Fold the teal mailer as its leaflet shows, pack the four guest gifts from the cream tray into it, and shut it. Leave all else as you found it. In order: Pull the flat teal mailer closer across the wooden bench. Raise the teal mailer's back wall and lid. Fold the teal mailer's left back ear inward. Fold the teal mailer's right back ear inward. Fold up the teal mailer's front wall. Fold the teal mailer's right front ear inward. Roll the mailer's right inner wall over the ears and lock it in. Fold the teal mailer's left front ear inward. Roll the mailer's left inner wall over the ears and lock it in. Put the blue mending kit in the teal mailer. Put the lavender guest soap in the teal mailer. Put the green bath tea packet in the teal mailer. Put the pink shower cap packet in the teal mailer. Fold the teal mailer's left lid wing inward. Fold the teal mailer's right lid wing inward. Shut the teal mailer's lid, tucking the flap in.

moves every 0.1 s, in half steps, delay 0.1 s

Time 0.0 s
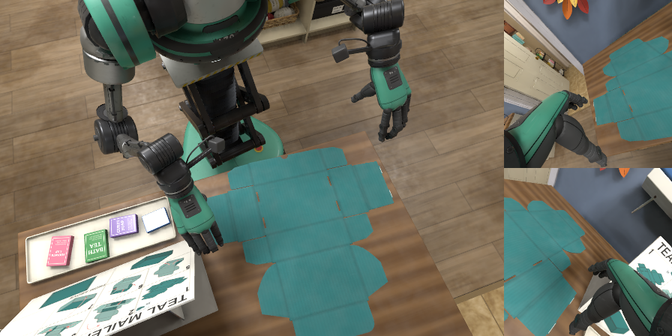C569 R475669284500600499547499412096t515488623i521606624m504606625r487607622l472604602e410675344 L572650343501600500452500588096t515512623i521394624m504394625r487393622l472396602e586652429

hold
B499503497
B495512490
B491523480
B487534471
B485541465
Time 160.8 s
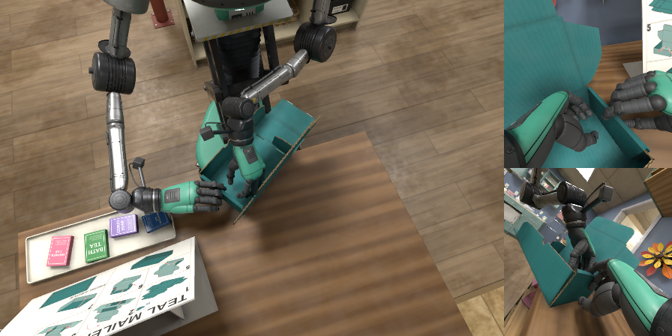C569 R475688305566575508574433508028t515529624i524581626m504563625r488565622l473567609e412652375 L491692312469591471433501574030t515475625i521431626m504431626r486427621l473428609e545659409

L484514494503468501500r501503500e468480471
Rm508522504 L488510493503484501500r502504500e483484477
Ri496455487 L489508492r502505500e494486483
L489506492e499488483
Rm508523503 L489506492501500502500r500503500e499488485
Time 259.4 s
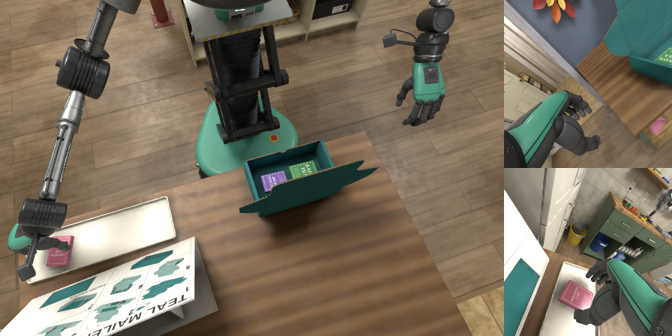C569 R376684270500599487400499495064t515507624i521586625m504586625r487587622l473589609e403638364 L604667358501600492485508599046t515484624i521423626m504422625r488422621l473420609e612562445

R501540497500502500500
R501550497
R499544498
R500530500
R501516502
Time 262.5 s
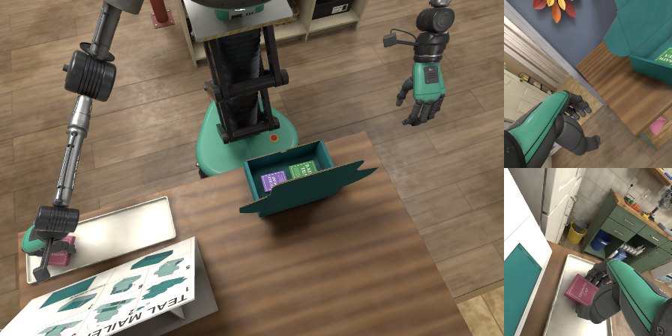C569 R376694269500599487400499496045t515515624i521576625m504575625r487574622l473573609e407640363 L604667358501600492485508599046t515484624i521423626m504422625r488422621l473420609e612562445

hold
hold
hold
R500486500
R501468502
R505452502500494500500
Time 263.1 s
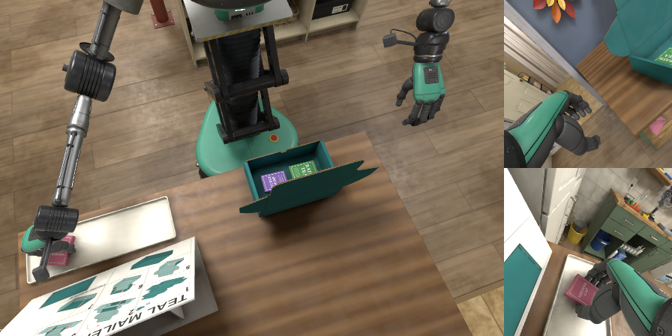C569 R376693269500599487400499495045t515515624i521576625m504575625r487574621l473572609e407640363 L604667358501600492485508599046t515484624i521423626m504422625r488422621l473420609e612562445

R514448507500486500500
R538448515499466498500
R560450525499446498500e446504563
R576462530500438500500
R579474531502438499500
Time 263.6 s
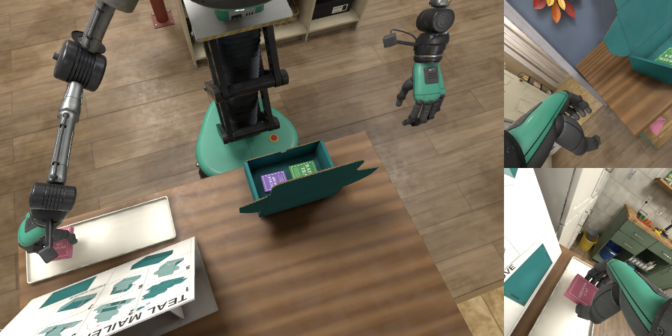C569 R385680273503599487405499469045t515515624i521576625m504575625r487574621l473572609e399640371 L604667358501600492485508599046t515484624i521423626m504422625r488422621l473420609e612562445

R581484531501440497500
R583486531501440497500
R588488532501442497500
R591488534501442497500t499512498r500500501e474490534
R596488534499442498500e478488528
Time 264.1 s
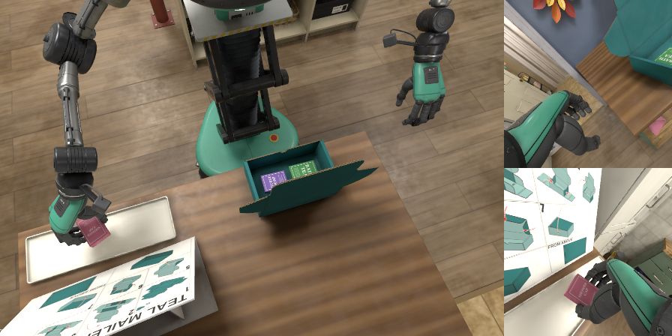C569 R407677281509599491432500426045t515515624i521576625m504575625r487574621l473572609e390640384 L604667358501600492485508599046t515484624i521423626m504422625r488422621l473420609e612562445

R599488537499444498500e482488522
R607486540501444497500m501495498r500498500
R618486544502440499500
R629484548502438499500
R637484551501436497500
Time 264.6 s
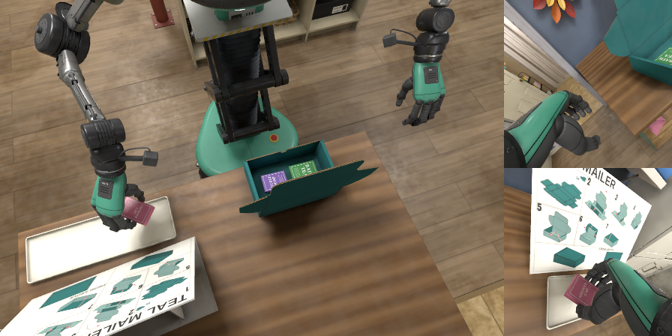C569 R434674292512599497477500403045t514515624i521576625m504575625r487574622l473572609e386637388 L604667358501600492485508599046t515484624i521423626m504422625r488422621l473420609e612562445

R640484553501438497500
R642486553501444497500
R640488549501456497500
R637490546501466497500t501512499i499494499m500495499r500497499
R630494541499480498500
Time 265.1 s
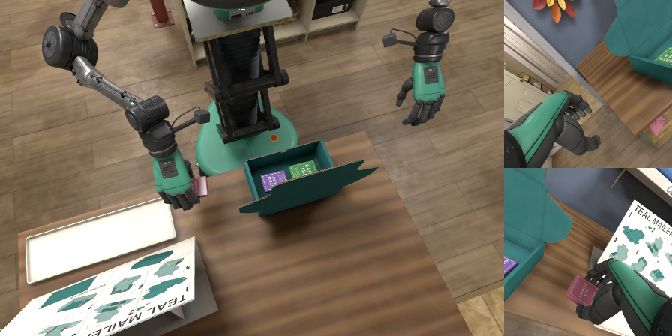C569 R468670306512599504523501403045t514515624i521576625m504575625r487574622l473572609e390640382 L604667358502600492485508599046t515484624i521423626m504422625r488422621l473420609e612562445

R623496537
R620498534r500499500
R618500535
R613500533
R603500531500498500500
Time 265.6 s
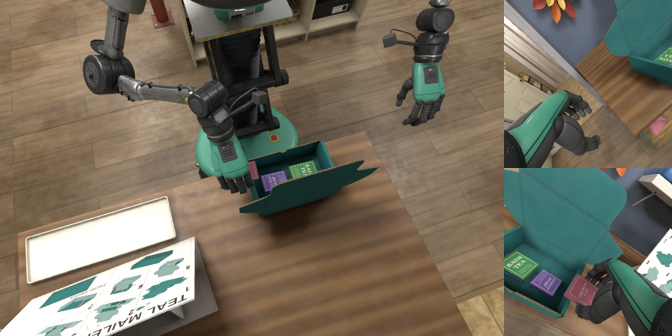C569 R499670316513599504528501404045t515515624i521576625m504574625r487573622l473572609e411651373 L604667358502600492485508599046t515484624i521423626m504422625r488422621l473420609e612562445

R588500527
R572498521
R544498513
hold
hold
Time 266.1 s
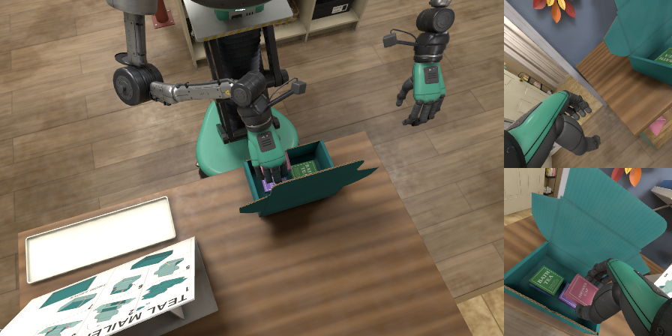C569 R516670321512599504529501404045t515515624i521576625m504574625r487573622l473572609e428655370 L605667358501600492485508599046t515484624i521423626m504422625r488422621l473420609e612562445

hold
hold
hold
R499500503
hold
hold
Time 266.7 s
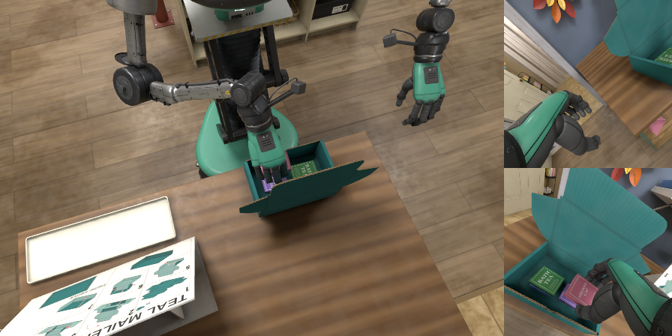C569 R516670321513599504529501404045t515515624i521576625m504574625r487573622l473572609e428655370 L604667358501600492485508599046t515484624i521423626m504422625r488422621l473420609e612562445

hold
R503518488
R504540476
R505562478e492502506
R503570488
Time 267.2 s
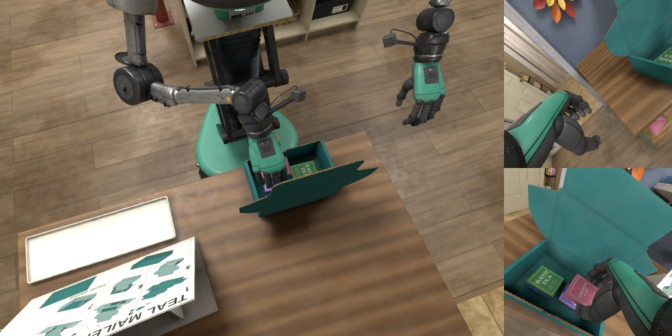C569 R517675318512599505529501404045t515515624i521576625m504574625r487573622l473572609e428655370 L604667358501600492485508599046t515484624i521423626m504422625r488422621l473420609e612562445

R501570497
R498562501
R499546503
R498530501t499509499i500496500m500497500
R500514500t500503500i500499500m500499500r500499500
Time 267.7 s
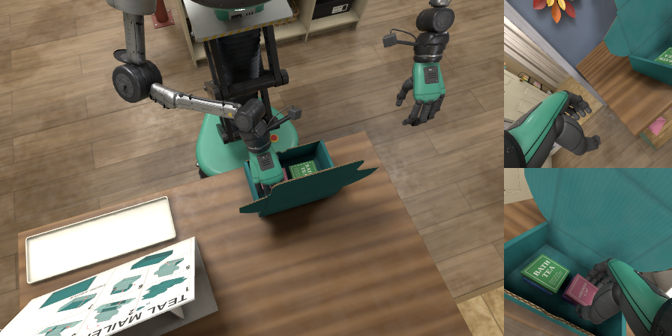C569 R517690318512599505529501404045t515515624i521576625m504574625r487573622l473572609e427657374 L604667358501600492485508599046t515484624i521423626m504422625r488422621l473420609e612562445

Rt500499500i500501500m500501500r500501500l500501500
Rt500499500r500502500l500502500
Rt500499500i500502500m500502500r500503500l500503500
Rt500498500i500503500m500503500r500503500l500503500
Rt500495500i500506500m500507500r500507500l500507500
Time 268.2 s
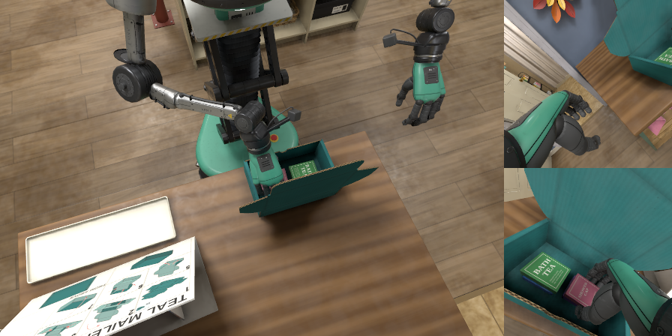C569 R517691317513599504529501404049t515513625i521577625m504576625r487576622l473574609e427657374 L604667358501600492485508599046t515484624i521423626m504422625r488422621l473420609e612562445

Rt500496500m500507500r500508500l500509500
Rt500498500i500504500
Rl500505500
Rt500501500l500503500
hold
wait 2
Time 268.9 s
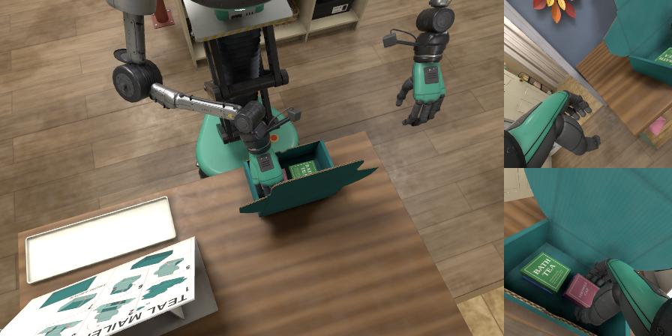C569 R517691317513599504529501404059t515510625i521583625m504584625r487584622l473586610e427657374 L604667358501600492485508599046t515484624i521423626m504422625r488422621l473420609e612562445

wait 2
R500470500 L492494484501504511500
R500444500 L488490470502508519500
R499450498 L490490474502508514500
R500482500 L495496489501504506500e500502496
Le509516514
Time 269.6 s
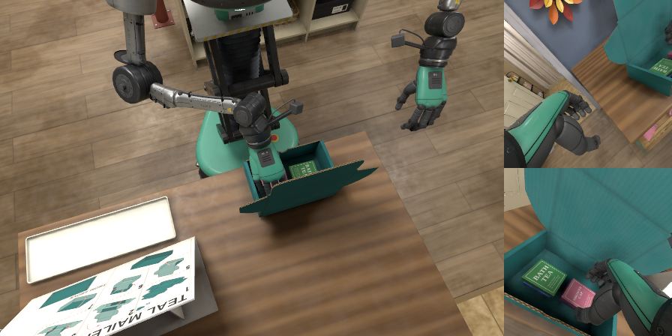C569 R517684317513599504529501404059t515510625i521584625m504584625r487584622l473586610e427656373 L602666354493599493489506599046t515484624i521423626m504422625r488422621l473420609e611559440

R501498502500498500500 Le511520519
Le509520515
Le509518518
Le509522520
Le510526522
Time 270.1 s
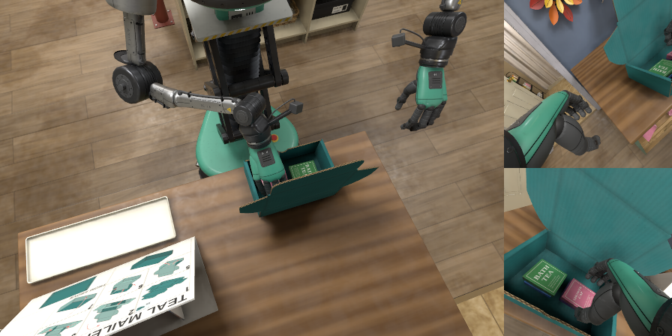C569 R517684318512599505530501405059t515510625i521584625m504584625r487584622l473586610e427656372 L602666354492599493489506599046t515484624i521423626m504422625r488422621l473420609e613563444

L499498498e513530527
Le514540529
Le514546535
Le513554538
Le512562539
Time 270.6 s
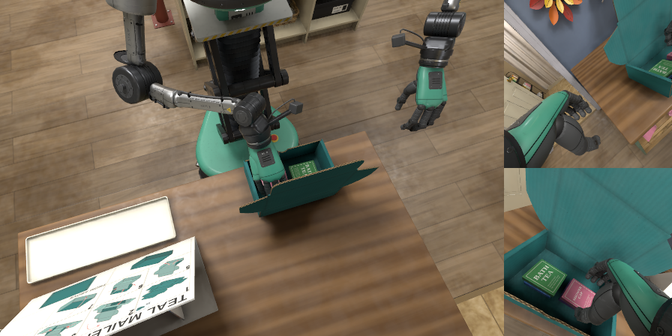C569 R517684318513599505530501405059t515510625i521584625m504584625r487584622l473586610e427656372 L602666354492599493489506599046t515484624i521423626m504422625r488422621l473420609e616572451

Le509566538
Le505568535
Le502556528
Le499544521
R500476500498500501500t500506500i500494500m500494500r501494500l500496500 L494494487501504506500
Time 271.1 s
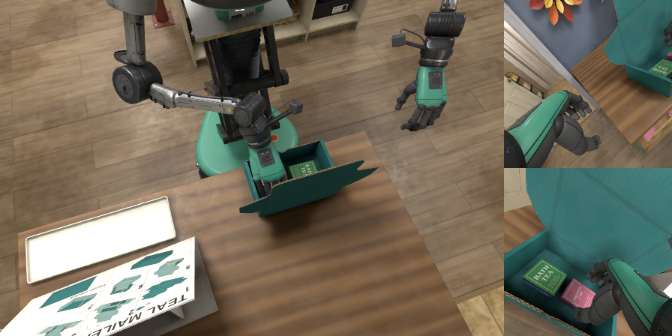C569 R517684318513599505530501405059t515510625i521584625m504584625r487584622l473586610e427656372 L602666354492599493489506599046t515484624i521423626m504422625r488422621l473420609e618588459

R502434499497498504500t500511500i500489500m500489500r501489500l500490500 L486488467502508519500
R507392497493494508500t500512500i500488500m500488500r500488500l500490500 L481482451504514531500e489644476
R513368494487488515500t500503500i500497500m500497500r500495500 L475480441504518538500
R516360492485486516500t501509498i500496499m500498499r500495500l500494500e545454432 L472478436505520539500
R517358490487484510500t500501500i500498500m500498500l500500499e547448431 L468480433505520539500
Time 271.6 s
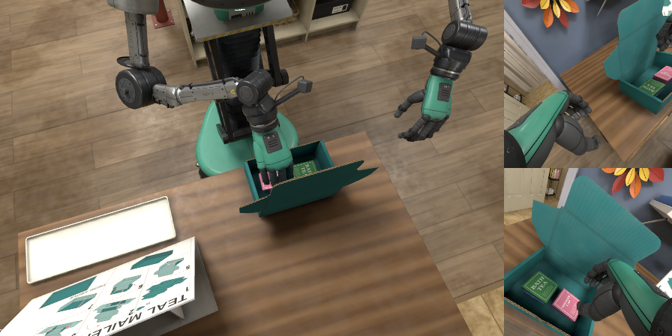C569 R518662317506600498535496406039t515520625i521573625m504573625r487573622l473575610e432653365 L598662345470595498498502600046t515484624i521423626m504422625r488422621l473420609e616614456

R519358489488484503500t500503500i500496500m500496500l500497500 L468480431504518538500
R524356484488482499500t500506499i500497500m500498500 L467484429504516536500
R531372481492484497500t502521495i500490498m500495499 L469488429504512531500
R537402476494488496500t500502500i500499500m500499500 L470492426505508529500
R552442473t500507498i500495499m500496499e542446467 L470498421502502523500
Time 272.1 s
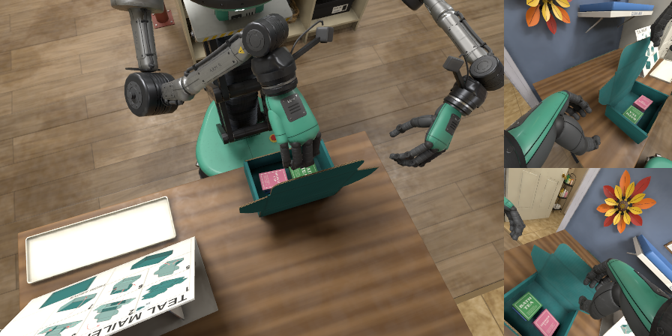C569 R524628313505599490547489412018t516534622i521565624m504569625r488570622l473572610e445639351 L589658327442581507512500599046t515484624i521423626m504422625r488422621l473420609e608631432

R574470470t499489503i500505502m500501501e534434464 L471506414502498519500
R585486469500500500500i500503501e533424462 L472512412502494514500
R587494470m500502501e537426470 L473514413501490513500
R567498477e529446482 L481514436
R535500490e514472493 L493508466499494503500
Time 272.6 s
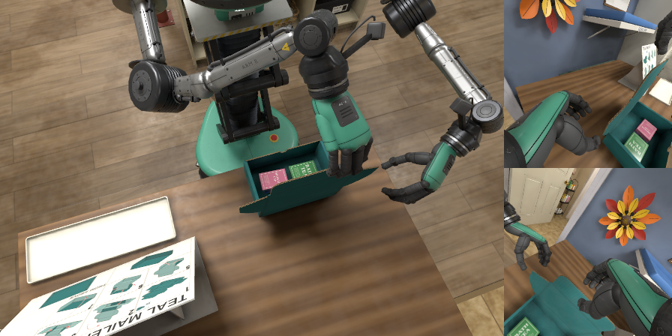C569 R543622305505599489548488413028t515525625i521569626m504569625r488570622l473572610e455622342 L581659306430571507510499600046t515484624i521423626m504422625r488422621l473420609e598632409

R508500498
hold
hold
L501500502
hold
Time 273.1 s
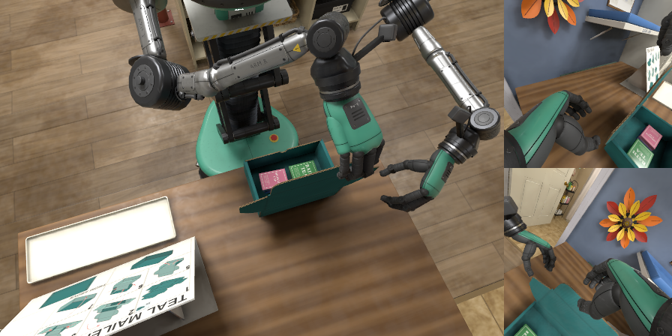C569 R545622305506599489548487413029t515525625i521569625m504569625r488570622l473572610e457618341 L580660304429571506508500600046t515484624i521423626m504422625r488422621l473420609e596632405

hold
R500500500 L500498500
hold
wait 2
R501518502t500503500i500499500m500499500r500497500l500497500e490502498
R499538503t500508498i500496499m500498499e485510501
